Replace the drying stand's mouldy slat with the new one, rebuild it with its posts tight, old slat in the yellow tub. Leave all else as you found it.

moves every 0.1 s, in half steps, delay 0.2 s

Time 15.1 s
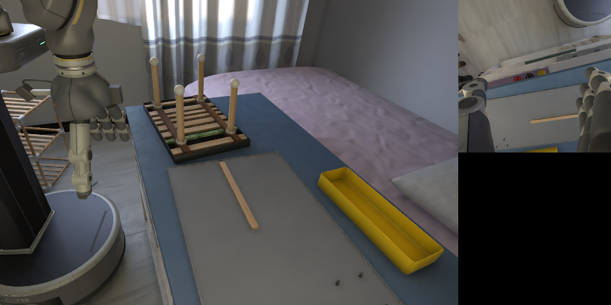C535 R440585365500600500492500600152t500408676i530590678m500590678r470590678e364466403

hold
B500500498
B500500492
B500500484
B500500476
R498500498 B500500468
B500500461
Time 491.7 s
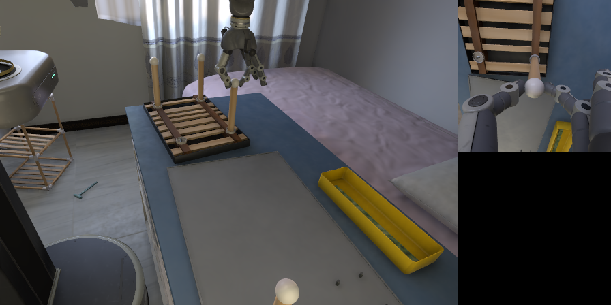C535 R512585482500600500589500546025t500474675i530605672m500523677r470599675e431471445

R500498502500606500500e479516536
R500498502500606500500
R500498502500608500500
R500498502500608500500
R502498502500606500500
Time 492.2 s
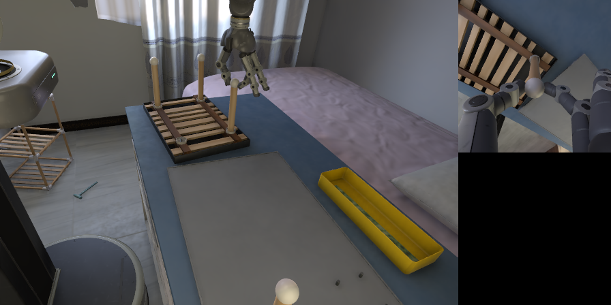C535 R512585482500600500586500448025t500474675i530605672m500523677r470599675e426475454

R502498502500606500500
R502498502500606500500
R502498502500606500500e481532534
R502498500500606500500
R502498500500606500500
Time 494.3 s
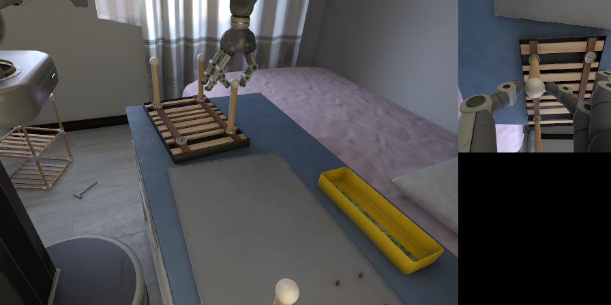C535 R512584482499600500407499463038t500468676i530607671m500529678r470602673e417491471

R500496500t500496500i500508493m500504500r500510492
R500490500r500507494
R500476500i500504496
R500460500i500505496r500501499
R500446490500496500500i500503497r500504496
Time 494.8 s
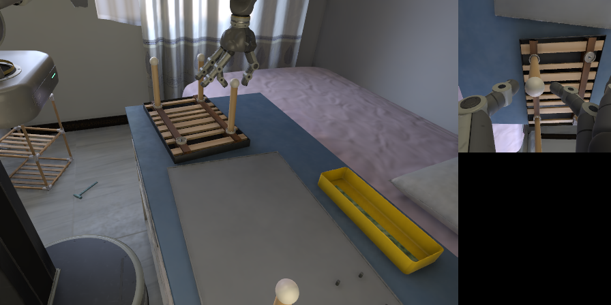C535 R512583482499600500407499463053t500461676i530620661m500537678r470623658e417490471

R503436476500488500500i500504496
R505444450500474500500i500502498r500504496
R508470418500458500500r500504496
R510494392500446500500e515454458
R511502376500438500500e521454450
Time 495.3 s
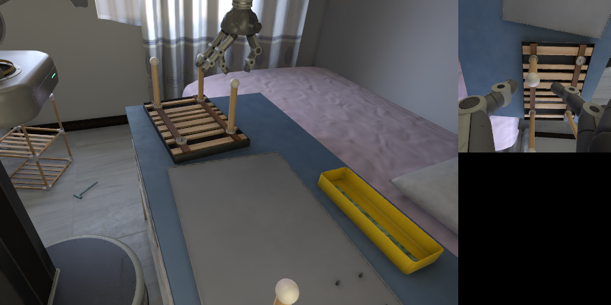C535 R512569477500600500412500453055t500460676i530624657m500538678r470622659e416481466

R511504370500434502500
R511504370500432502500
R511504370500432500500
R511504372500434500500
R511502370498434500500
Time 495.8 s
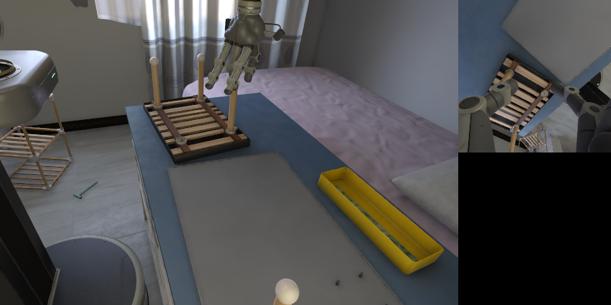C535 R515569443499600500453500412055t500460676i530625657m500538678r470622660e423468450

R511504370498434500500
R511504370500432500500
R511504370500432500500
R511504370500434500500
R511504372500434498500
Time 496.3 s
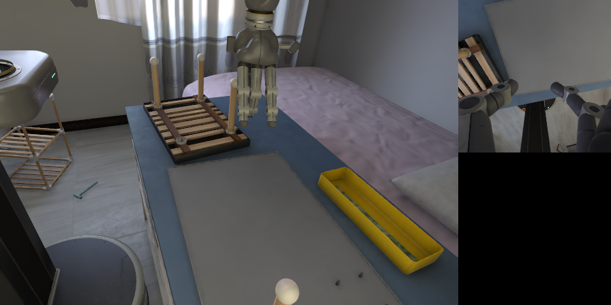C535 R518571411499600500509500400055t500460676i530625657m500538678r470622660e432461429

R513502370500432498500e530502427
R511504370500432500500
R511506372500434500500
R511504370500434500500
R511502370500432500500
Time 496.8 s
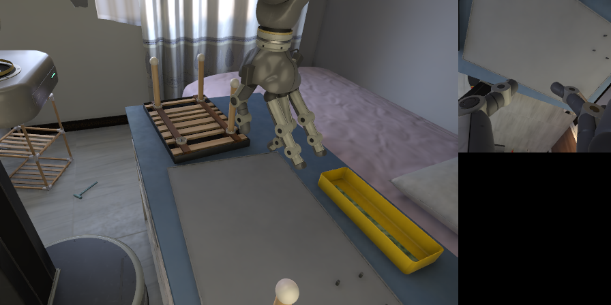C535 R522572372499600500573501431055t500460676i530625657m500538678r470622660e440460407

R511504372500432498500
R511506370500434498500
R511506370498434498500
R511504372498434498500
R511504378500436500500
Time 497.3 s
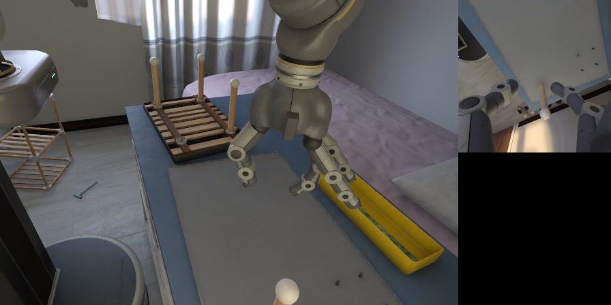C535 R525573340499600501598501483055t500460676i530625657m500538678r470622660e447466383

R508516396500446500500
R506534422500460498500
R505542456500476498500
R502538482498490498500
R502526496
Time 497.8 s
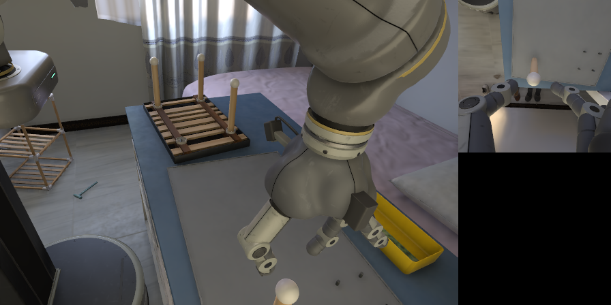C535 R527576307499600501592501539055t500460676i530625657m500538678r470622660e451480360

R500512502498500500500
hold
R500498500
hold
hold
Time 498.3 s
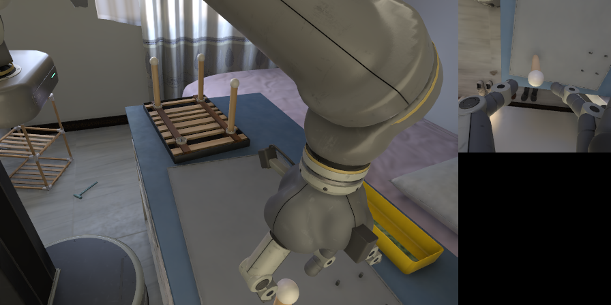C535 R528584303500600500589501546055t500460676i530625657m500538678r470622660e452483358

R500514502t500504500m500495500r500503497
R502528502t500505500
R502536502t500505500m500495500
R502536502t500505500m500495500
R500528502t500505500m500495500
R500516500t500505500m500495500
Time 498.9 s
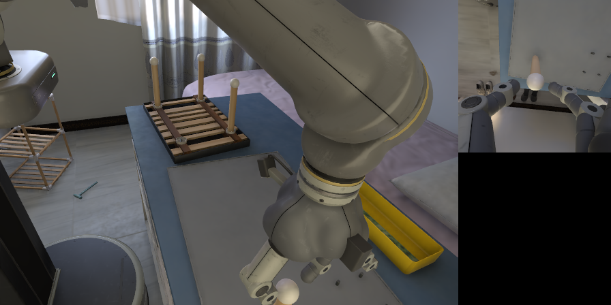C535 R528588304500600500589501546047t500464676i530625657m500533678r470621660e453485358

Rt500505500m500495500
Rt500505500m500495500
Rt500505500m500495500
Rt500505500m500495500
Rt500503499i500499501m500495498r500503497
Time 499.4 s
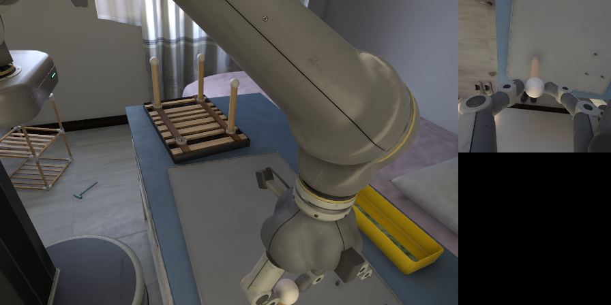C535 R528593304500600500589500546034t500470676i530625657m500527678r470621660e454487357

Rt500508497i500494505m500486495r500500499
Rt500513495i500493506m500479492r500496503
Rt500514495i500492506m500478492r500494505
R500500500t500514495i500492506m500478492r500495504
Ri500492506r500496503
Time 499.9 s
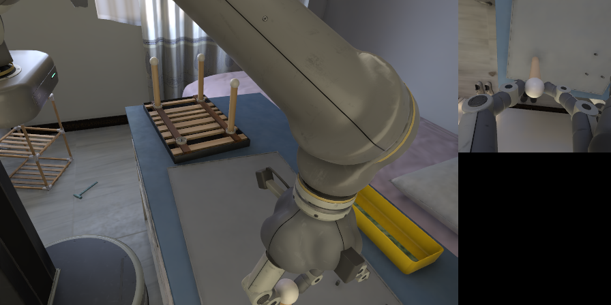C535 R528593304500600500589500546027t500473676i530619661m500524678r470615665e454487357

R500498500i500492505
R500486502500498500500i500492505r500497502
R498472504i500492505
R494456516500492500500i500492505r500498501
R487448536500482500500i500492505e483452530
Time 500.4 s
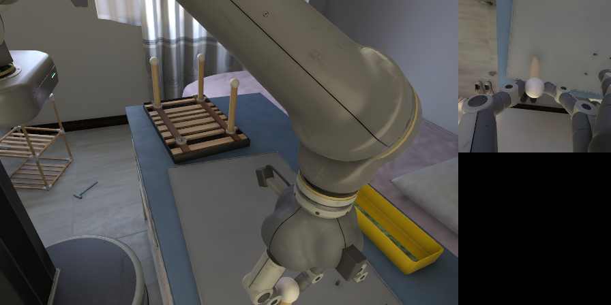C535 R528591304500600500589500546027t500473675i530607670m500524678r470609670e454486358

R477458565500466500500i500493503r500498501
R466474589500452500500r500496502
R460486603502446502500
R458490607502442502500i500498501r500496502
R457490611500440502500r500495502
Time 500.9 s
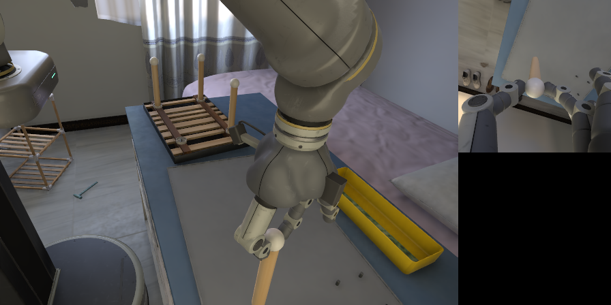C535 R522581320500600500571500571027t500473675i530596675m500524678r470605672e447471366

R458490611500442500500
R458490611500442502500r500495502
R458490609502442502500r500495502
R458490609502442502500
R458490609502442502500
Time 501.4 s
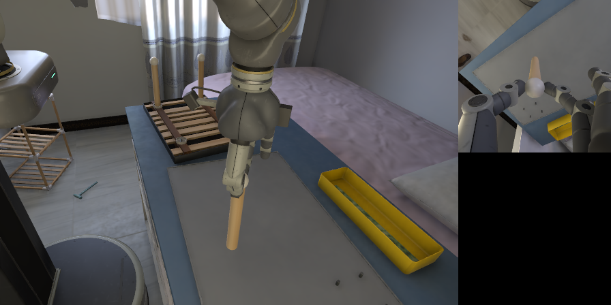C535 R510579351500600499521501598027t500473675i530595676m500524678r470598675e434455377

R458490611500442502500
R458490611500442500500
R458490609502442500500
R458490609502442502500
R460492609500442502500
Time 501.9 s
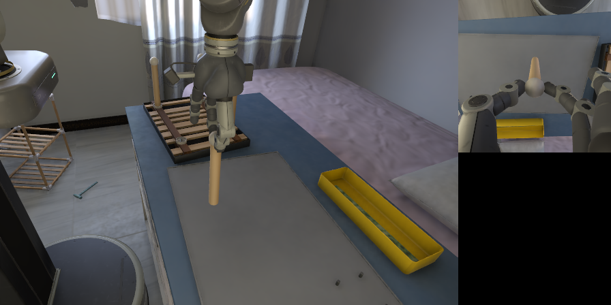C535 R499576378500600499471501596027t500473675i530595676m500524678r470595676e422446386

R458492611500442502500
R458490611502442502500
R458490609502442500500
R458490609502442500500
R458490609502442502500
